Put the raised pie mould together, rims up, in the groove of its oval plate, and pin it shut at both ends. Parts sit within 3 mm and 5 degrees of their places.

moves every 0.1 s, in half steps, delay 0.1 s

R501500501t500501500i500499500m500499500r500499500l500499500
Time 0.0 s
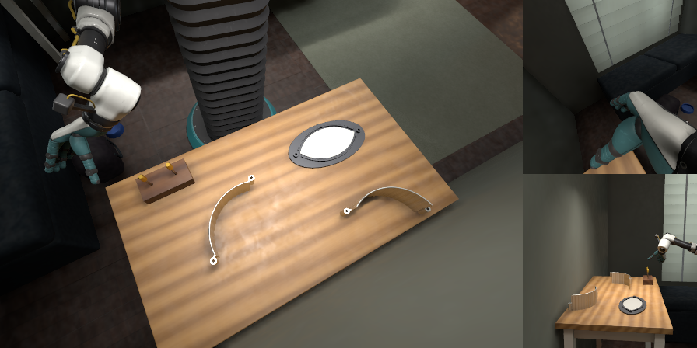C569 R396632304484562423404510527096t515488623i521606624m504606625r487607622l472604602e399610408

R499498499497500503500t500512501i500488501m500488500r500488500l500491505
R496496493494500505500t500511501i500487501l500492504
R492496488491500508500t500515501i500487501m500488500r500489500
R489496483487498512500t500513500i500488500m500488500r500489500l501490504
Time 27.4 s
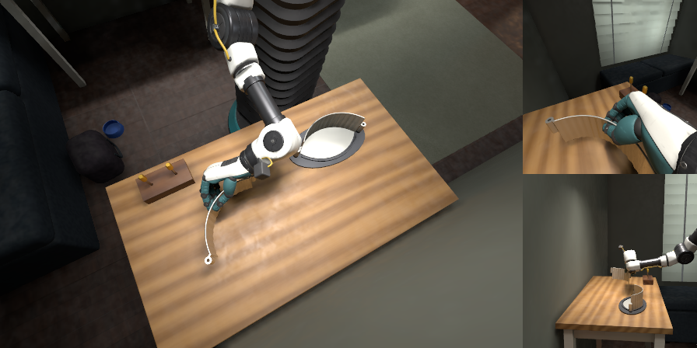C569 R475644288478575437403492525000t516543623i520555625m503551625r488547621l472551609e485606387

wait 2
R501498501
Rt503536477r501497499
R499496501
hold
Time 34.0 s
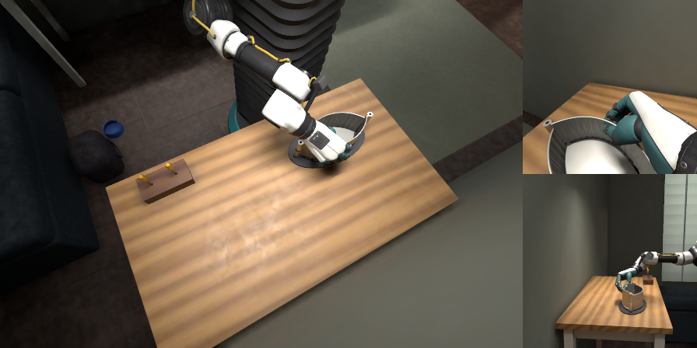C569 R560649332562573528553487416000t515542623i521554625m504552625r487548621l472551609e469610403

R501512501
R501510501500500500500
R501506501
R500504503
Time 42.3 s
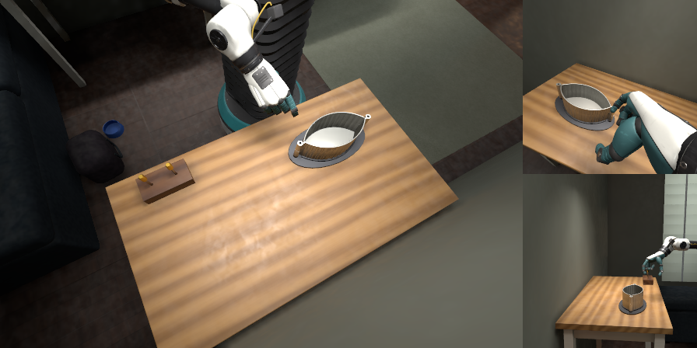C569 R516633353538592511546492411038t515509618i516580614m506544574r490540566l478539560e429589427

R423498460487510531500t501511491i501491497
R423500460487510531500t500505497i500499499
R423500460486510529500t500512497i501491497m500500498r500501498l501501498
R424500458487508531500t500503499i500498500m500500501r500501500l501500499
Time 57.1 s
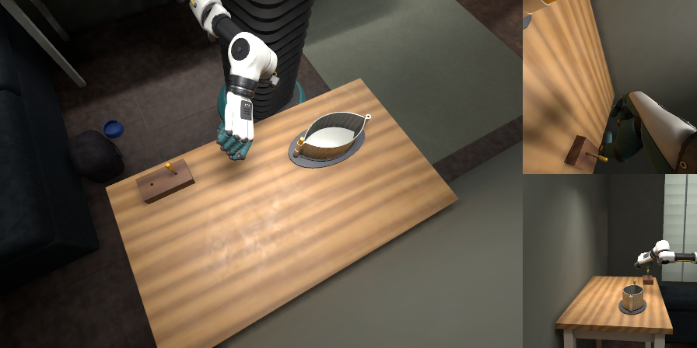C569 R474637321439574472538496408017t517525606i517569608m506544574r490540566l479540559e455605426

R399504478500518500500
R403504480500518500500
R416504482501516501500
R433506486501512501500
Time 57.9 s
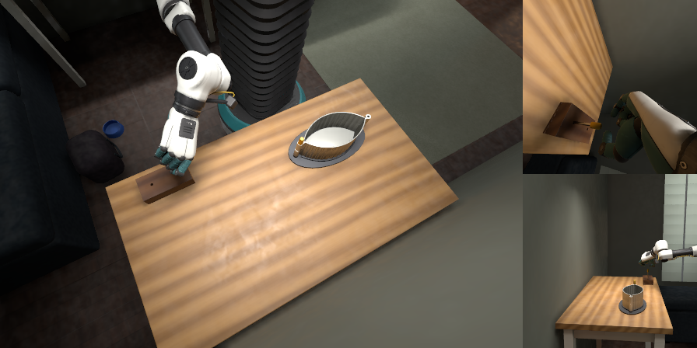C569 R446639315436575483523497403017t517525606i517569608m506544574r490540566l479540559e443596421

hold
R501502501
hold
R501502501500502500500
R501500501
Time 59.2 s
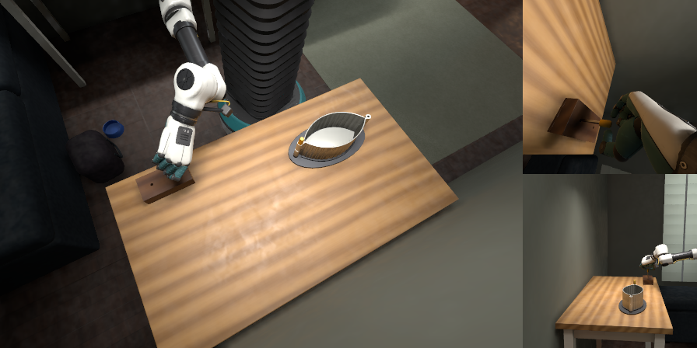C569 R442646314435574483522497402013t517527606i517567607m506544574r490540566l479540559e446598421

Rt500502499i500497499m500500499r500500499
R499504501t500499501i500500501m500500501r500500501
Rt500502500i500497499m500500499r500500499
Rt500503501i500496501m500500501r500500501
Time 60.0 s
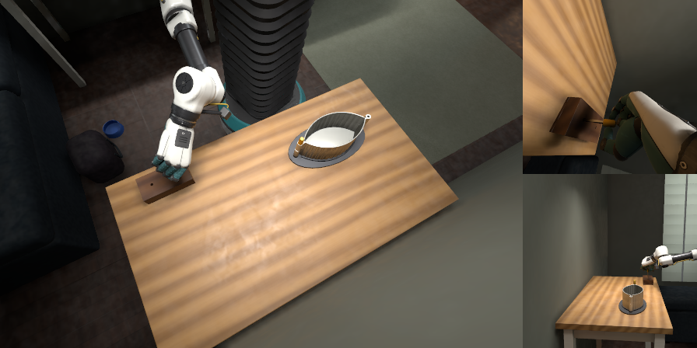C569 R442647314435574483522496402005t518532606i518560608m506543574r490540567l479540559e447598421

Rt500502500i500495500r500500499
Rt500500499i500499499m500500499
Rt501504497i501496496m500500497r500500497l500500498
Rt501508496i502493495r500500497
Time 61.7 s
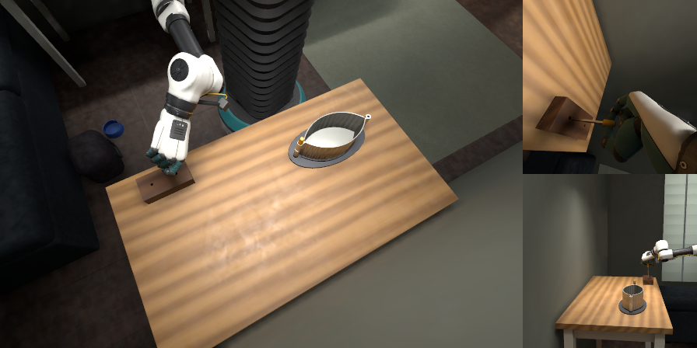C569 R442638314435574483522496402002t518534606i520557608m507544563r490541557l478542551e441595421

R517484506500494500500r500502499
R531474510501488501500
R550468516500482503500
R570466523500476503500
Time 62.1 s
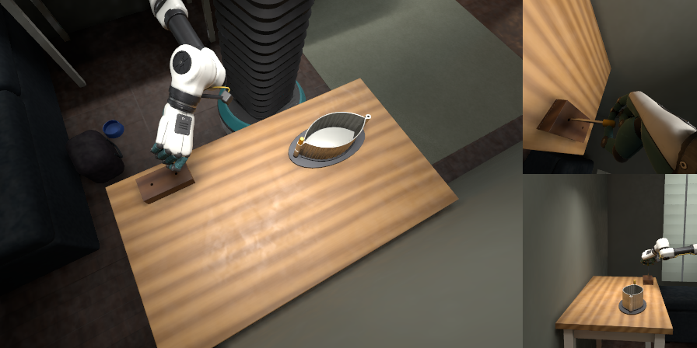C569 R448633315436573477530497405002t518534606i520557608m507545563r490543556l478542551e438593422

R585468528500470503500
R595468530500466503500
R598472530501466501500
R595476530503466503500
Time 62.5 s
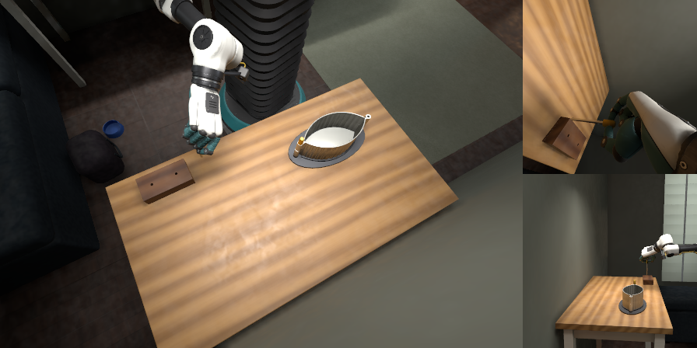C569 R467626321442572463551498414002t518534606i520557608m507545563r490543556l478542551e437595425

R598476530501464501500
R598480530501464501500
R598480530503464500500
R595482530503466500500
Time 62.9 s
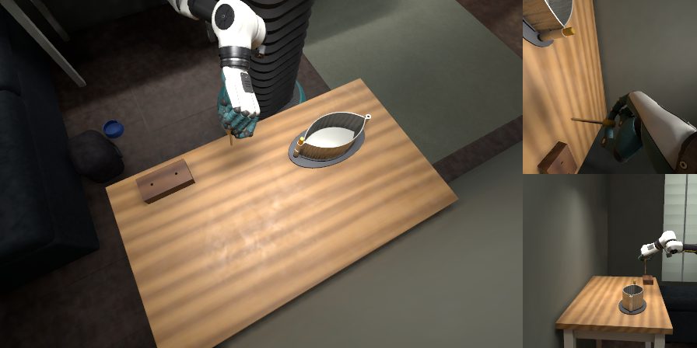C569 R488622327452572450572500431002t518534606i520557608m507545563r490543556l478542551e444601427

R595484530501464499500
R596488528501464499500
R596488528501464499500
R596490528503464500500
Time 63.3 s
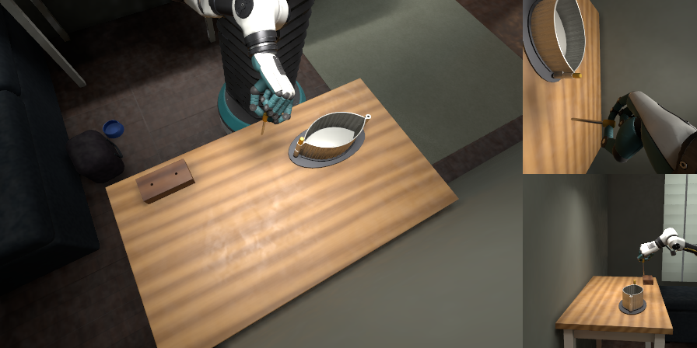C569 R509619333467573440588500452002t518534606i520557608m507545563r490543556l478542551e456608430

R595492530503462500500
R595494530501464499500
R594494528501464499500
R594496528501464499500
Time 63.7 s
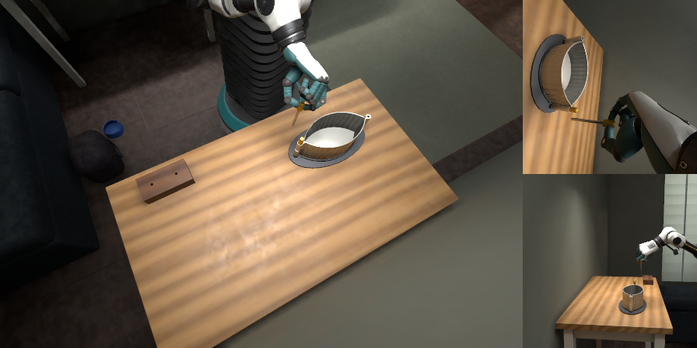C569 R530617339484573434597501477002t518534606i520557608m507545563r490543556l478542551e471612432

R594498528501462499500
R594500528502462496500
R592502527502464496500
R592504527502464496500
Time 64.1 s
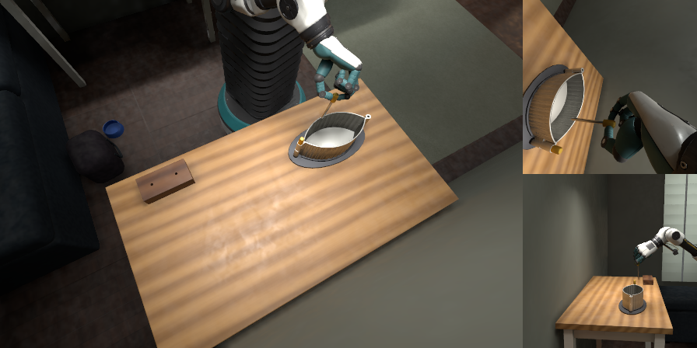C569 R550617345503574433600499504002t518534606i520557608m507545563r490543556l478542551e485613433

R594508528502462496500
R592512527502462496500
R591514525500464497500
R584516524500468497500
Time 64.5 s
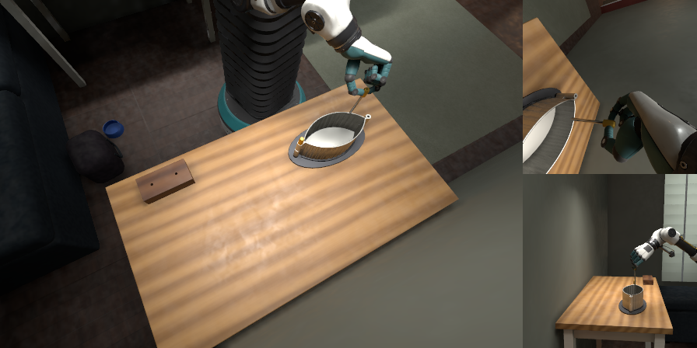C569 R571619350523574437595497531002t518534606i520557608m507545563r490543556l478542551e498611432

R567518520500474497500
R547520516500480497500
R529520511500486497500t502509496
R517516506500492497500
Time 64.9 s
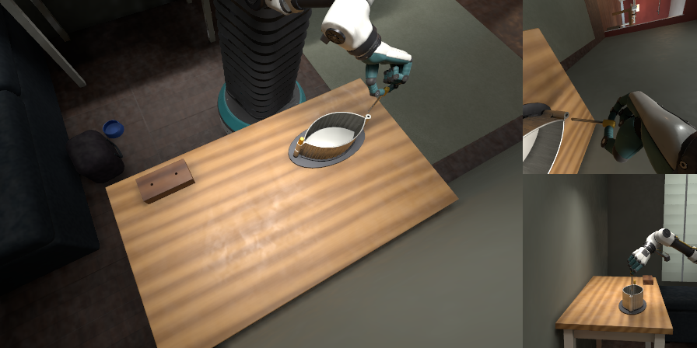C569 R582623354534574442589495545002t518534606i520557608m507545563r490543556l478542551e504609432

R508510503
R503506503
hold
hold
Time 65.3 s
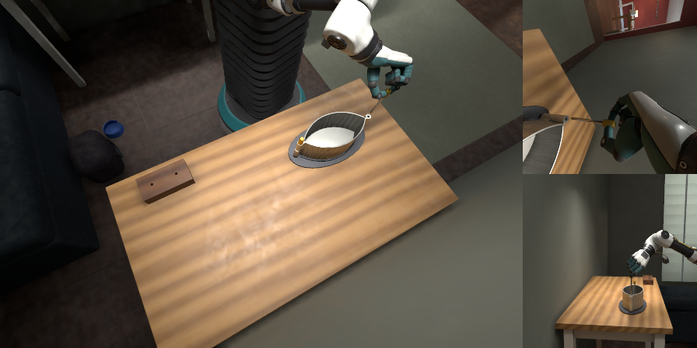C569 R583624354535574442588494546002t519534606i520557608m507545563r490543556l478542551e504609432

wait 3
R496510501
R493520498
R497520497
R506512497
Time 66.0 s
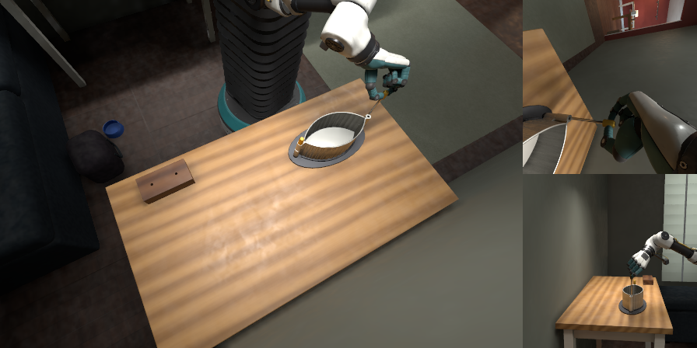C569 R582627354535574442588494546002t519534606i520557608m507545563r490543556l478542551e503609432

R507508499
R503508503
R500508503
R500508503
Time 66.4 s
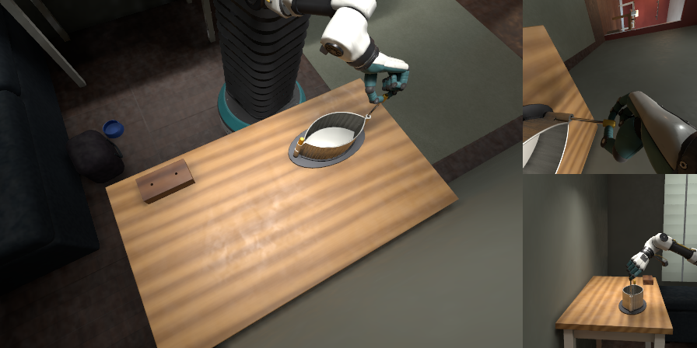C569 R583628353535574442588494546002t518534606i520557608m507545563r490543556l478542551e504609432

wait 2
R500502503
R500498503
R500490503
R500484503
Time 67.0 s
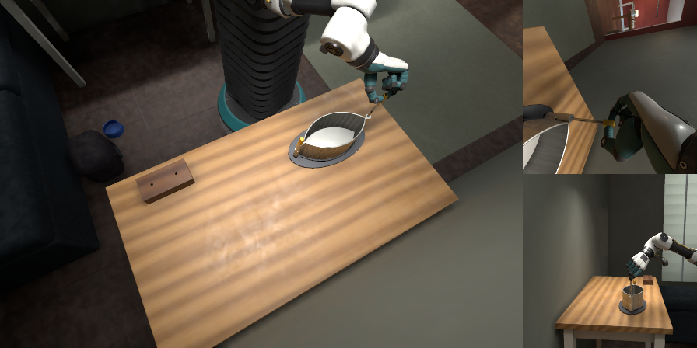C569 R583627353535574442588494546002t519534606i520557608m507545563r490543556l478542551e504609432

R501486501
R501492501
hold
R500498503
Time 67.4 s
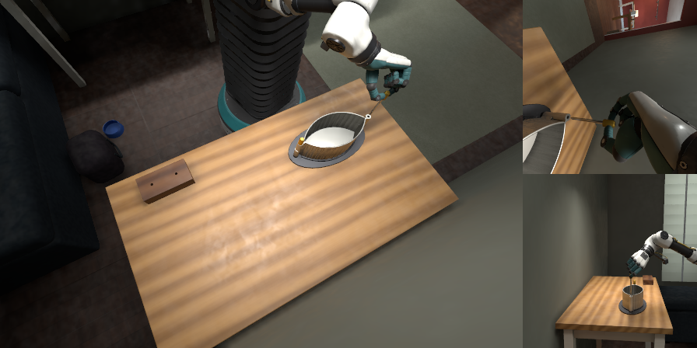C569 R583625353535574442588494546002t519534606i520557608m507545563r490543556l478542551e504608431

hold
hold
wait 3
R500510503
R500518506
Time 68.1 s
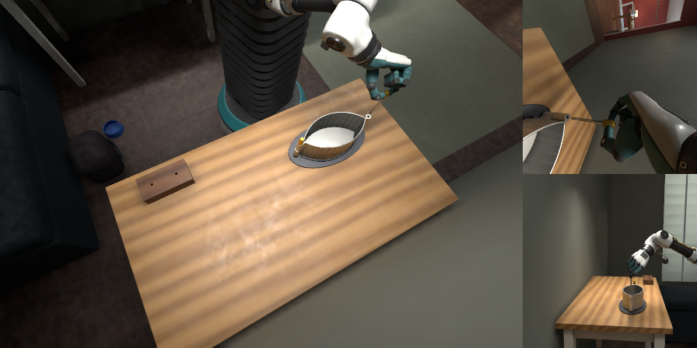C569 R583625353535574442588494546002t519534606i520557608m507545563r490543556l478542551e504609431

R503518503
R507512499
R506508497
R501508501
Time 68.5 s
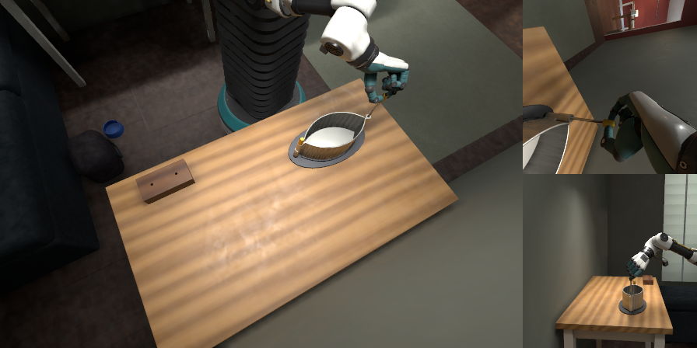C569 R583628353535574442588494546002t519534606i520557608m507545563r490543556l478542551e504609432

hold
hold
hold
R500510503
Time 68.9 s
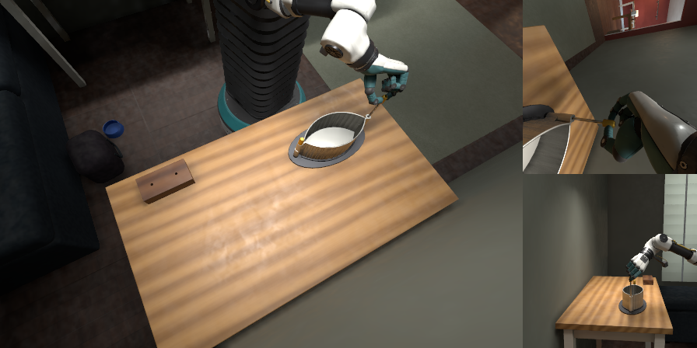C569 R583629353535574442588494546002t519534606i520557608m507545563r490543556l478542551e504609432

R498522504
R500536506497500500500
R501546504496500498500
R500554503
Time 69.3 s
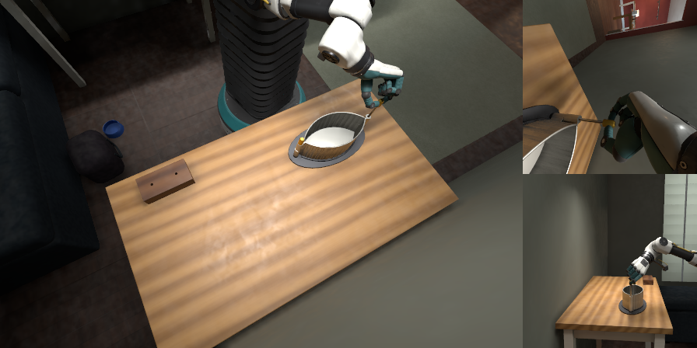C569 R583636353536573441588494546002t519534606i520557608m507545563r490543556l478542551e503610434

R500558503
R501548501
R501536501
R501520501
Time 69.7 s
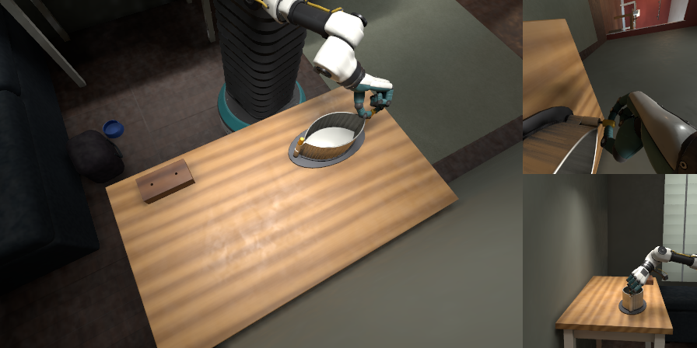C569 R583646353536573441588494546002t519534606i520557608m507545563r490543556l478542551e502610434

R501510501
hold
hold
Rt501504498i500495498
Rt501500500i500499500
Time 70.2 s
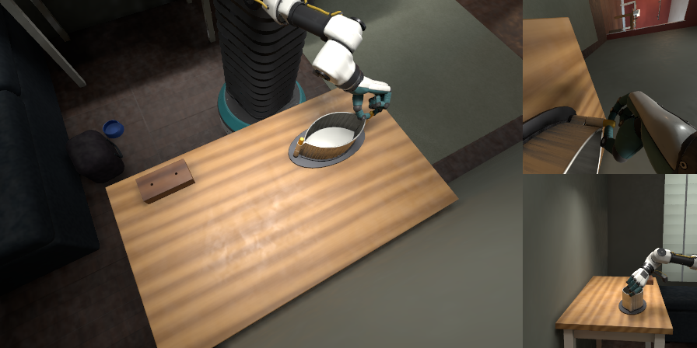C569 R583647353536573441588494546002t518534606i519558608m507545563r490543556l478542551e502610434

Rt500498500i500502500
Rt500495500i500504499
Rt499492501i499508499m500499503r500499502l500499501
R501502501t499492502i499508500m500499506r500497503l500500503
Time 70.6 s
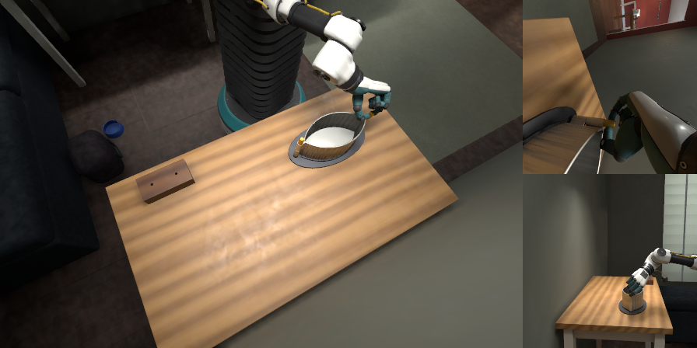C569 R583647353536573441588494546009t518529606i519562607m507544563r490543556l478542551e502610434

Rt499498500i499505500m500500507r500499505l500499504
Ri499501500m500500506r500499503l501497504
R498496504t500500499i499502500m500500506r500501505l501498505
R498490507t499498500r500499505
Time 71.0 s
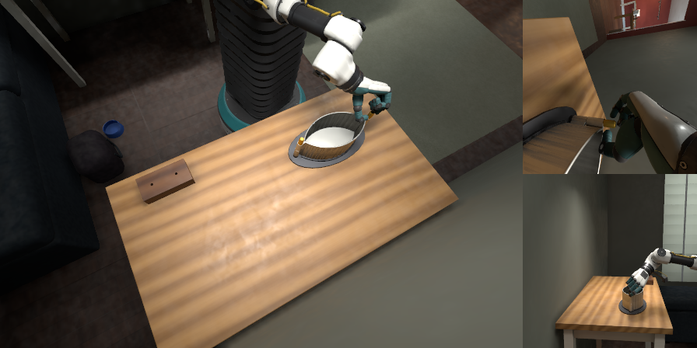C569 R583647353536573441588494546014t518526606i518567607m507544571r490541561l479539556e502611434

R495478510r500499505
R494466517l500500502
R491452519l500500501
R489438521
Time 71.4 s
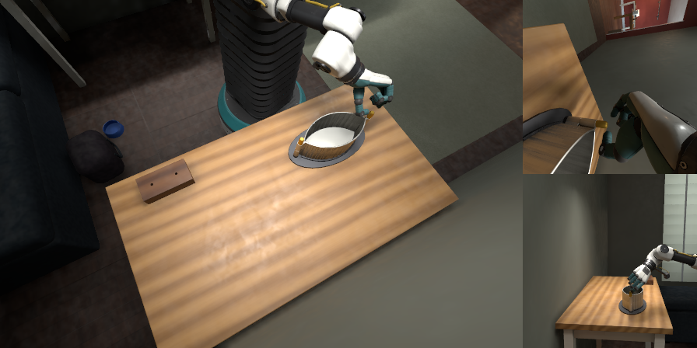C569 R581640356536573441588494546017t517524607i517569608m507544574r490540566l479539560e501612437

R488422519
R486414518
R485418516
R485430516
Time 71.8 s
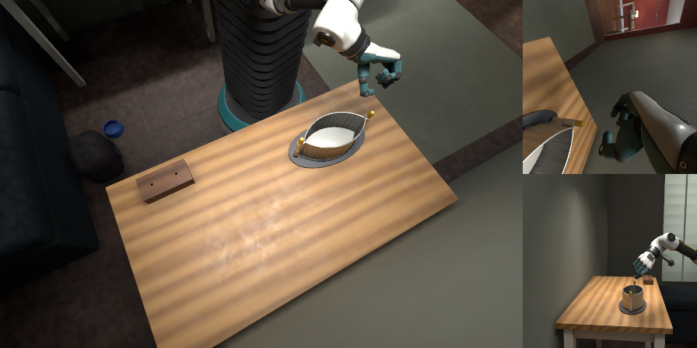C569 R578622360536572441588494546017t517524607i517569608m507544574r490540566l479539560e500612437

R487450515
R491470514
R495486510
hold
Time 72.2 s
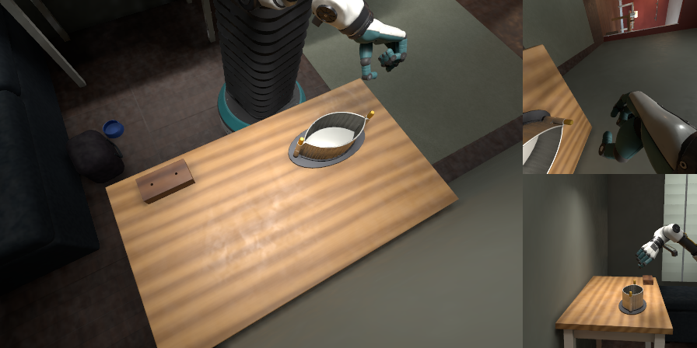C569 R576614362536572441588494546017t517524607i517569608m507544574r490540566l479539560e499612436

R501500501
hold
hold
hold
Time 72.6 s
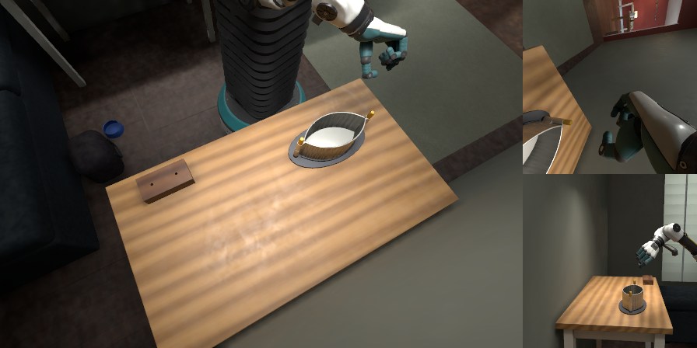C569 R576614362536573441588494546017t517524607i517569608m507544574r490540566l479539560e499612436

hold
hold
hold
hold
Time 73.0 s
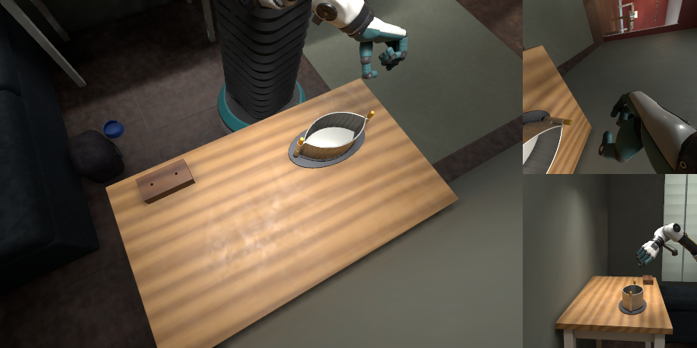C569 R576614362536573441588494546017t517524607i517569608m507544574r490540566l479539560e499612436

done
